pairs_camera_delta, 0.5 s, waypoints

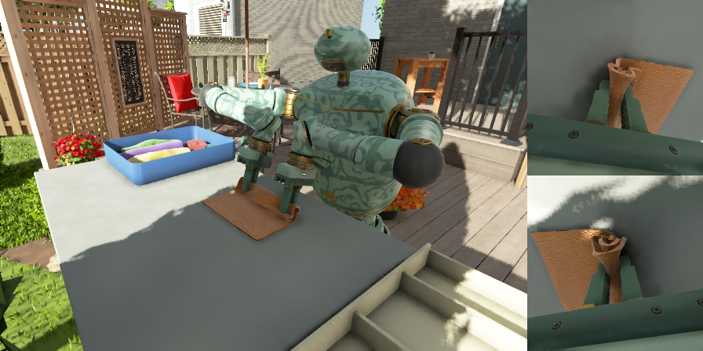R -50 36 954, -27 95 18, 64 4 77, 14. L 63 90 826, -24 95 18, -70 -4 -71, 15. Base. Camera 1232, 1 -92 -39

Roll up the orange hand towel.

R: position x=+2 y=-6 z=-1 rotation rx=+6.0 ry=+3.0 rz=-7.6 grip=-8 | L: position x=+3 y=-5 z=+0 rotation rx=+6.5 ry=+3.1 rz=-7.0 grip=-8 | base forward=+0 left=+0 turn_left=+0.0
